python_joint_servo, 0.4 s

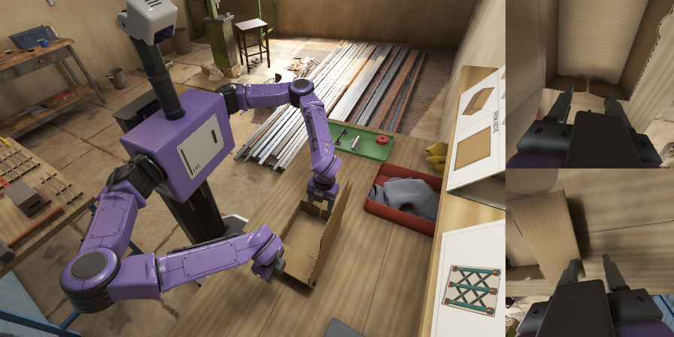R joints 107 51 62 108 -57 -80 76, 477 -192 91, 0 11 -99, -2 -99 -11, 48. L joints 93 31 77 91 -59 -93 -4, 521 98 80, 0 -1 -100, -100 3 0, 60. Torso joints 710. Base. Camera 649 -418 815, -44 56 -71, 85 51 -13
right.servo_j([1.868, 0.896, 1.085, 1.893, -0.995, -1.404, 1.331])
right.gripper.move(0.048)
left.servo_j([1.622, 0.534, 1.344, 1.581, -1.027, -1.631, -0.078])
left.gripper.move(0.060)
torso.move(0.710)
base.move(0.000, 0.000, 0.000)

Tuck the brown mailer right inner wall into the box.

right.servo_j([1.878, 0.649, 1.066, 1.829, -1.002, -1.433, 1.521])
right.gripper.move(0.075)
left.servo_j([1.602, 0.530, 1.338, 1.570, -1.055, -1.610, -0.086])
torso.move(0.707)
